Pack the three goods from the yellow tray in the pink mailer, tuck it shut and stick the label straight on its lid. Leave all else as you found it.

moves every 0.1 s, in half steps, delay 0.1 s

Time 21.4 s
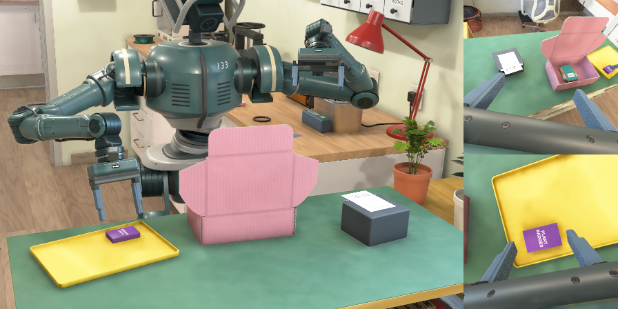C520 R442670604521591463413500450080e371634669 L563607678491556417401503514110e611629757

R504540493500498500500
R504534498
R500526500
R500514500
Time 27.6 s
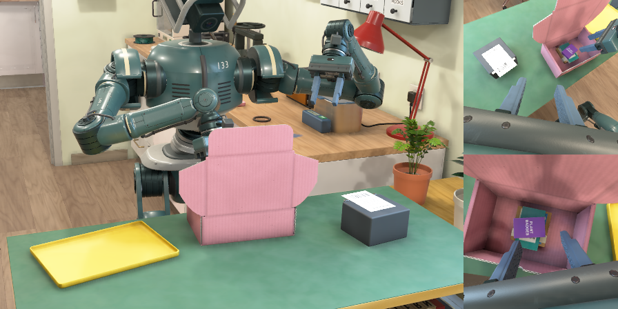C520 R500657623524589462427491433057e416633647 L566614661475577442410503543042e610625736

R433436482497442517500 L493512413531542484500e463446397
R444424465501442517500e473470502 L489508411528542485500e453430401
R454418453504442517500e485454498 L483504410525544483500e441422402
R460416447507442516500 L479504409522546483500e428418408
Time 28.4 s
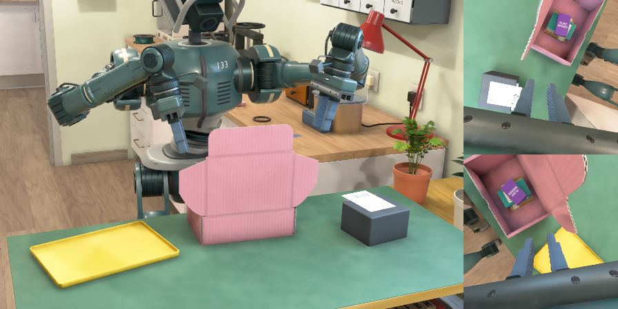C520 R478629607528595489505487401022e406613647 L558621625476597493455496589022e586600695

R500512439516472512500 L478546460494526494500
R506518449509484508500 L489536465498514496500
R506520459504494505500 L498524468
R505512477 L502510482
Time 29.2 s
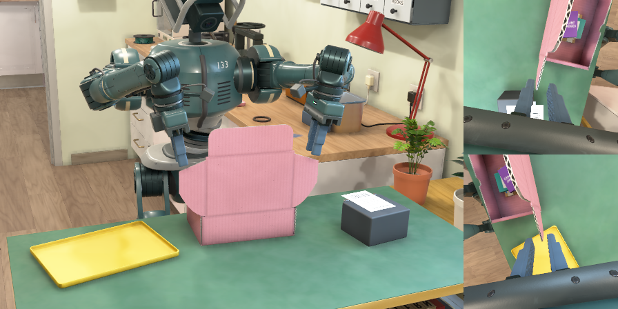C520 R478631592520598506527501404022e425604645 L554631613480598495473500596022e575601686

R503502499498498499500 L500502500499502502500
R507512500497496498500 L500510496496504500500
R510522499496494500500 L498522492494506499500
R509532501496494500500 L495532492
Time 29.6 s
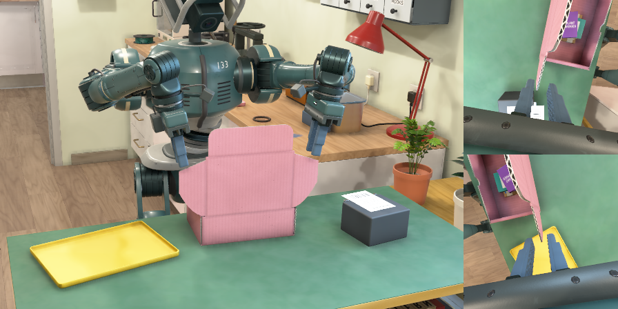C520 R479632592521598505528499404022e424605645 L554632613480598494474501596022e576601687

R509536501 L495536497
R506536501 L494532499
R506530501 L494526499
R504516500 L497516498
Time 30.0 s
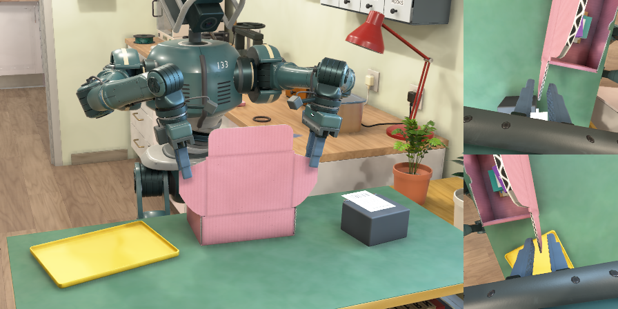C520 R480639592521598503531497405022e423609645 L553639612481598492475503597022e577605687

R502506501
hold
R500500500500500500478 L500500500500502500478
hold
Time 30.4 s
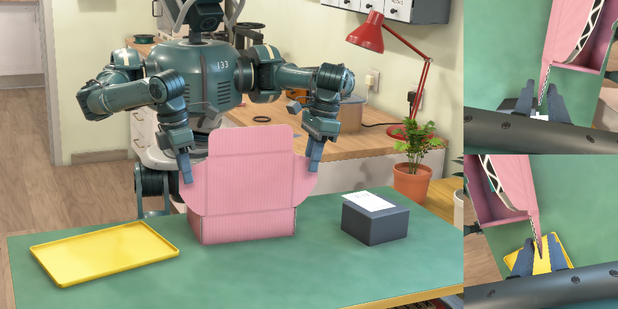C520 R481641593521598504530497405022e423610645 L553641612481598492475503597022e577606687

hold
hold
hold
hold
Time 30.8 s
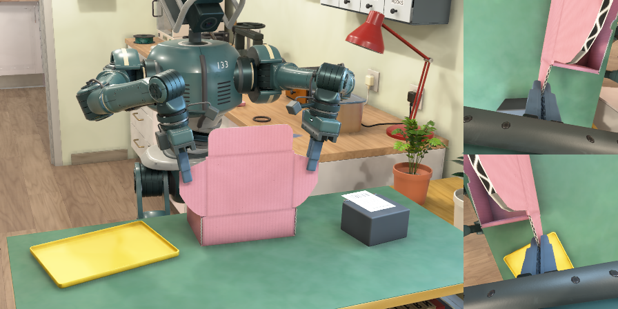C520 R481641592520598504531497405002e423610645 L553641612481598492476503597002e577606687

hold
hold
R500500504500512500500 L497500505500488500500
R498500511498526499500 L495500511500474500500
R498500515498536499500 L493500515497464501500
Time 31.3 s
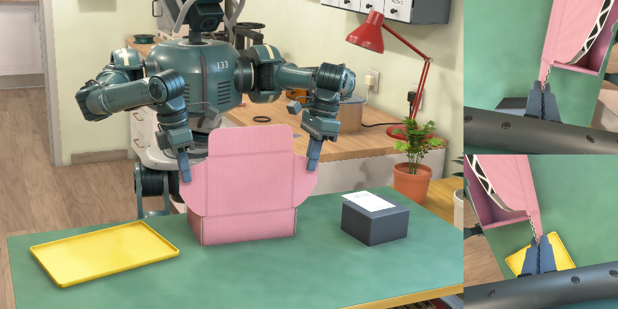C520 R481641593521598503525497403002e422611645 L553641612481598491470503595002e578606687

R498500518499540497500 L492500516497460501500
R500502519499542497500 L491502515497458501500
R500502519499544497500 L489502514499456502500
R503500518499544497500 L489502514499456502500
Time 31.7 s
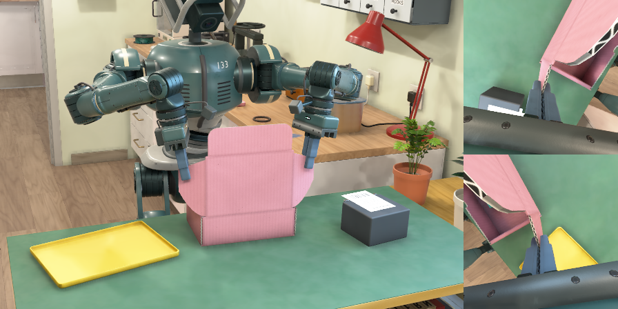C520 R480642597522597495495496400002e415613645 L551641616484597484444504583002e584608691

R504500517499544497500 L487502513499456502500
R506500518499542497500 L487502513497456501500
R508500517499542497500 L485502512497458501500
R508500517499544497500 L485502509497458501500
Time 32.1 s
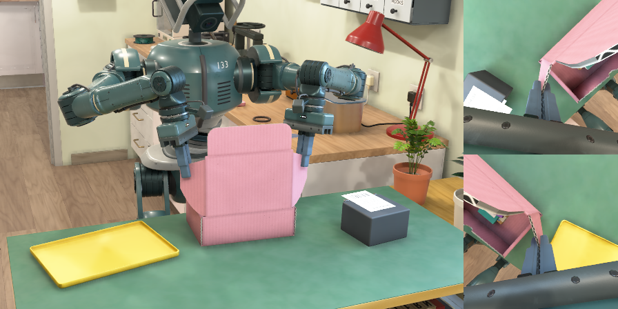C520 R481642600521597488464496407002e411614646 L549641619488597479420504560002e587608694

R510502518499544497500 L483502508497458501500
R510502518498542496500 L482502510496458500500
R512502519495540497500 L482504510493458500500
R513502517493540496500 L480504509493458500500
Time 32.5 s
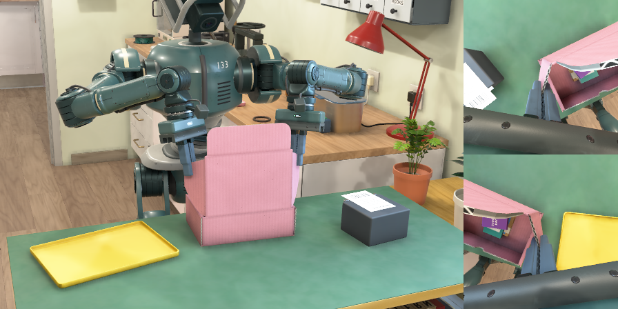C520 R482642604518596480436496423002e410615646 L545641621495596474405504532002e588608695

R513504517494540494500 L480504509490460501500
R514504518493540493500 L479506508488460500500
R513506520489540491500 L479508508486462500500
R514510523485536491500 L478510510481464500500
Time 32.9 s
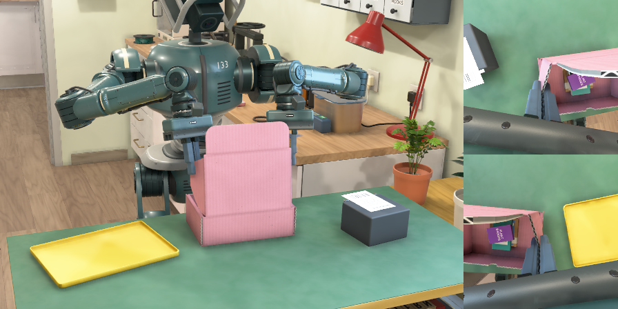C520 R485643608515594470416497447002e409616646 L542642623502594466400503501002e588608695

R514512523481534488500 L478514512478466501500
R513514525480532487500 L477516514474468500500
R511516523478528486500 L479518515472472499500
R509522524472520485500 L481524516467480496500
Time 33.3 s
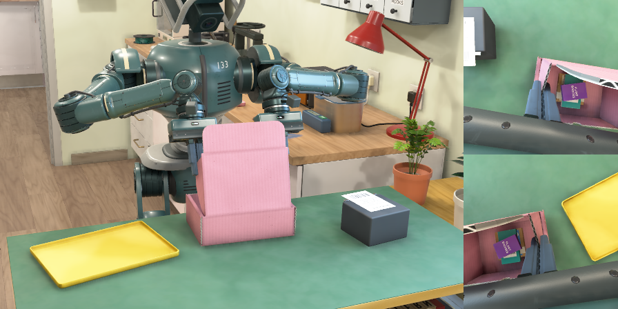C520 R486646612514587453404500471002e408619647 L538645626512588453403500475002e589609696

R504526524465510488500 L484528518462490493500
R501530524461500490500 L487532520460498489500
R498530522460494492500 L490532520459504486500
R498528518464492497500 L491528515466508486500
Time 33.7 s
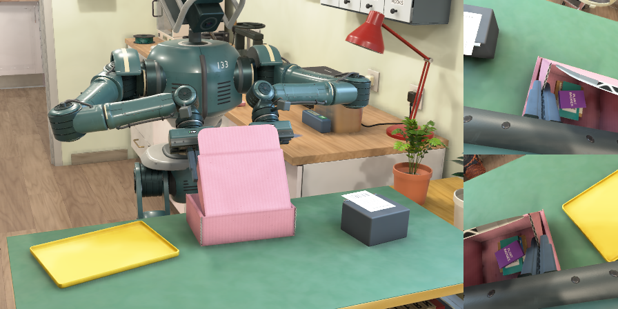C520 R486652617518571432402504478002e403625648 L536651630521571433406496467002e592614698

R500524514471492498500 L493524512472508488500e506516506
R504514509484494499500 L494514506485506491500e502508501
R504506505494496501500 L494506501494506494500e500502500
R506498501 L494500499
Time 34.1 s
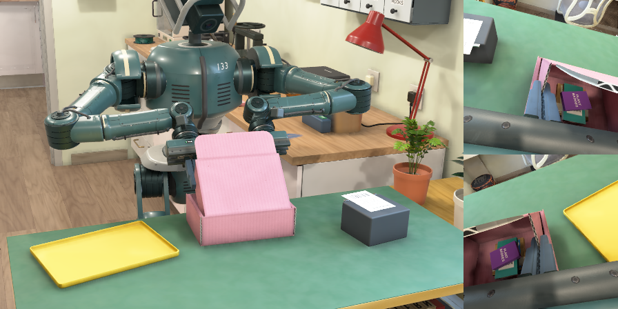C520 R485656619521557421403502476002e399631650 L536655632523558422405498470002e593619700

hold
L494502499499504497520
L494500499
hold
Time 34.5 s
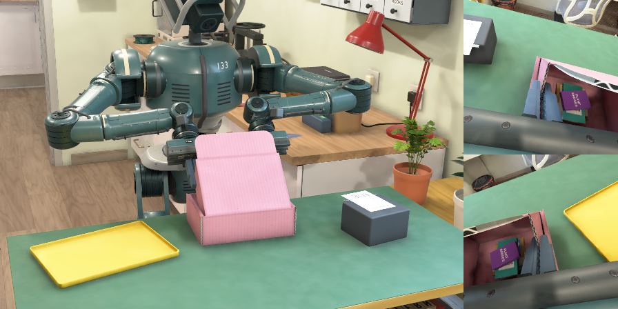C520 R485656619522557421403502475002e400631651 L535655632523558421404498471010e593618700

hold
L500500500500500500500
L497490512
L494480529
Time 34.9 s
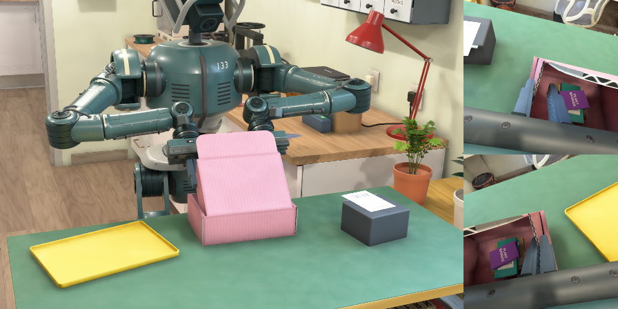C520 R486656619522558421403502474002e400631650 L535655632523557421404499472022e593618700

L496470540499504497500
L503468544499510494500
L530478535498526485500
L549490523495544474500
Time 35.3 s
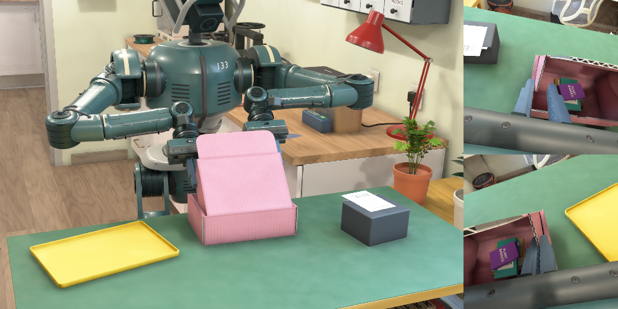C520 R486656619522558421403501474002e400631650 L535649641519556420403502478022e595616702

L549496512495554466500
L533496504493556465540
Re500498500 L518496494493556465540e532486586
L511496490495556466540
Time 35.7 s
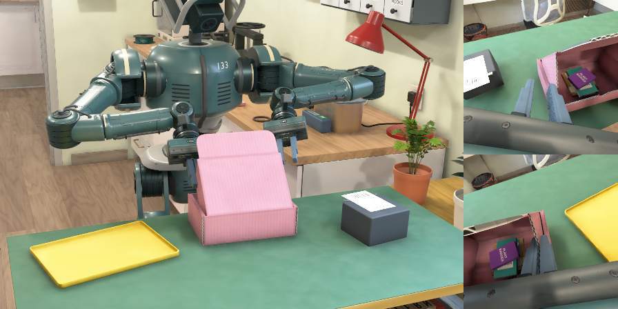C520 R486656619522558421403501474002e400630650 L544647643500550413404525515026e608614725

L507498488495556466540
L505500491495556466540
L503500492495556466500
L497498489493558465500
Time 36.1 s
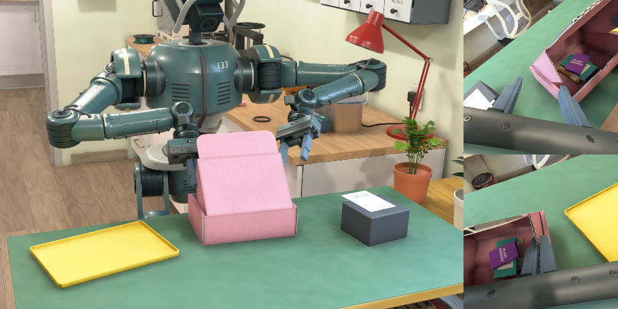C520 R486656619522558421403501474002e400630650 L546647641477549416427548548062e611611737

L482500487493558465500e495462490
L470500484495556466500e490450470
L465502481496548469500e483454454
L466508479496538476500e483464454
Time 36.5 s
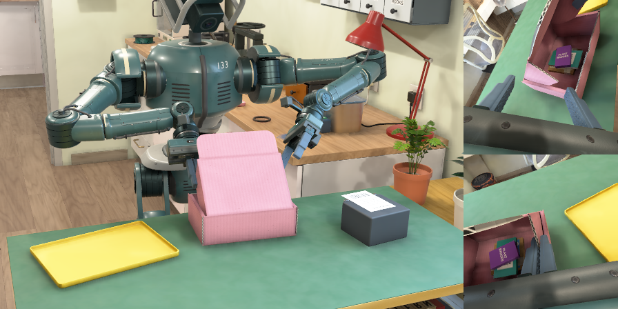C520 R486656619521558421403501474002e400630650 L542646637457553427464564568080e611604736

L470518477498524487500e481478451
L474524474499510494500
L476524474
L481520477500500500497
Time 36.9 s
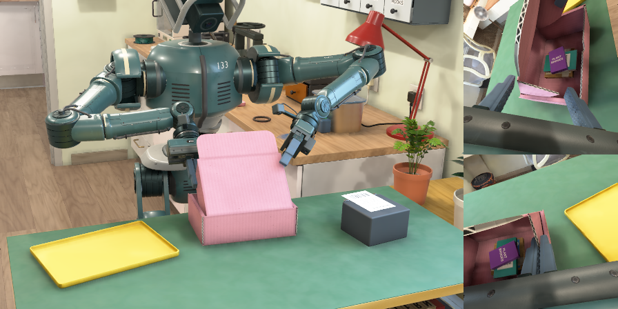C520 R486656619521558421403501474002e400630650 L535650632452556432480568570080e607599726

L491512485
L498504496500500500497
L500500500
L500500500500500500497
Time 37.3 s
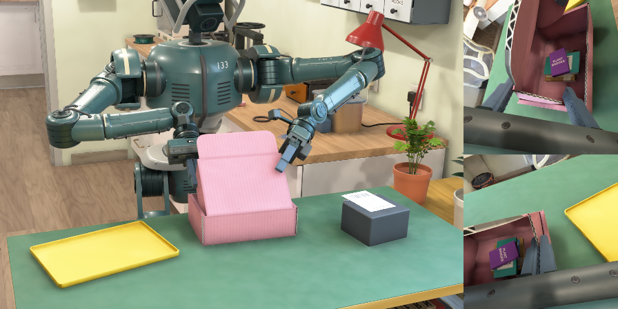C520 R486656619521558421403501474002e400630650 L534652629452556432480568571075e605600722

L500500500
L500500500500500500497
hold
L500500500500500500497
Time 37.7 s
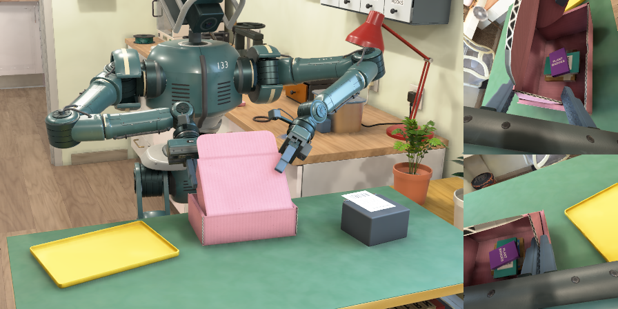C520 R486656619521558421403501474002e400630650 L534652629452556432480568571069e605600722

hold
L500500500500500500497
hold
L500502500500500500497
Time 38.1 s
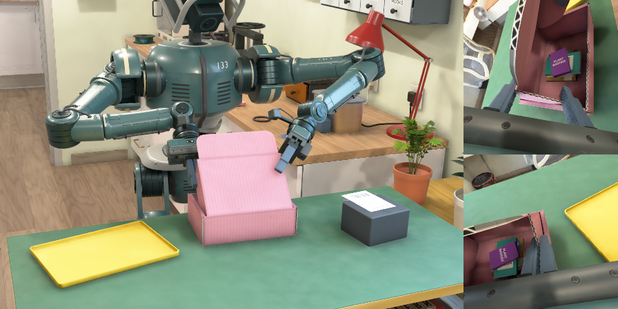C520 R486656619522558421403501474002e400630650 L534652629452556432480568570064e605600722

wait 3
R500498500498500499520
hold
hold
L499500502
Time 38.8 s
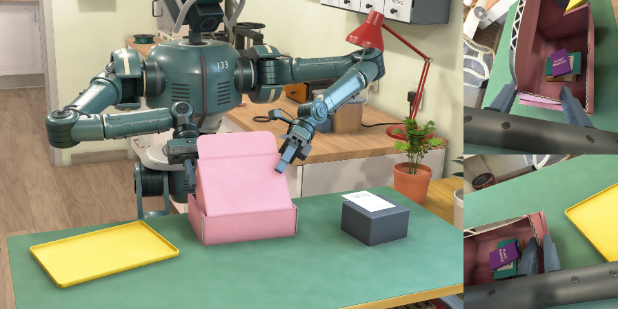C520 R486655619522557421403501474014e400630650 L534652629452556432480568570063e605600722

hold
hold
R497494508 L500500500
R492484521
